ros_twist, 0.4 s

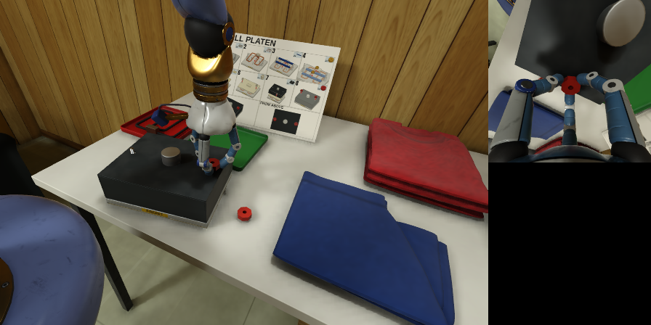R 465 -54 99, 1 0 -100, 98 22 1, 25, tips 0 -19 146, 18 11 146, -18 11 146. Camera 109 -271 416, 74 30 -60, 42 -90 7

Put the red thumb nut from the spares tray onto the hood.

twist: {linear: {x: 0.001, y: 0.004, z: -0.002}, angular: {x: 0.02, y: 0.00, z: -2.15}}
gripper: {position: 0.010}
thumb: {thumb_x: 0.000, thumb_y: 0.000, thumb_z: 0.000}
index: {index_x: 0.000, index_y: 0.000, index_z: 0.000}
middle: {middle_x: 0.000, middle_y: 0.000, middle_z: 0.000}
